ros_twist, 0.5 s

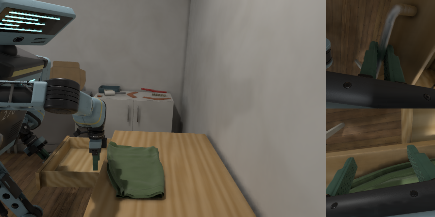R 433 -6 835, 0 0 -100, -10 100 0, 80. L 116 268 702, 63 0 -78, 78 0 63, 12. Base. Camera 631 -1014 1370, 8 96 -26, 100 -6 6

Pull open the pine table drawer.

right_twist: {linear: {x: 0.000, y: 0.000, z: 0.000}, angular: {x: 0.00, y: 0.00, z: 0.00}}
right_gripper: {position: 0.080}
left_twist: {linear: {x: -0.025, y: 0.000, z: 0.000}, angular: {x: 0.00, y: 0.00, z: 0.00}}
left_gripper: {position: 0.000}
cmd_vel: {linear: {x: 0.000, y: 0.000}, angular: {z: 0.000}}
